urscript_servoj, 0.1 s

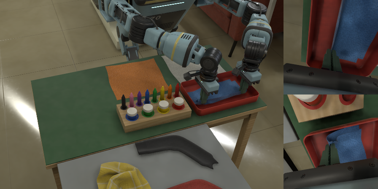R joints 130 0 -105 46 -77 83 134, 658 -36 794, 0 -1 -100, -100 1 0, 3. L joints 121 19 -85 60 86 -92 -50, 661 157 795, -1 -1 -100, -100 0 1, 2. Torso joints 279. Base. Camera 1516 -652 1731, -69 27 -67, 36 93 1
servoj([2.2609, 0.0070, -1.8272, 0.7972, -1.3398, 1.4508, 2.3466]) # right
rq_move(249) # right
servoj([2.1163, 0.3403, -1.4812, 1.0475, 1.4949, -1.5970, -0.8680]) # left
rq_move(250) # left
set_torso([0.279])
set_base([0.000, 0.000, 0.0000])

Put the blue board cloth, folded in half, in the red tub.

servoj([2.2491, -0.0099, -1.8290, 0.7550, -1.3429, 1.4486, 2.3237]) # right
rq_move(250) # right
servoj([2.1105, 0.3284, -1.4827, 1.0212, 1.4881, -1.5883, -0.8835]) # left
rq_move(255) # left
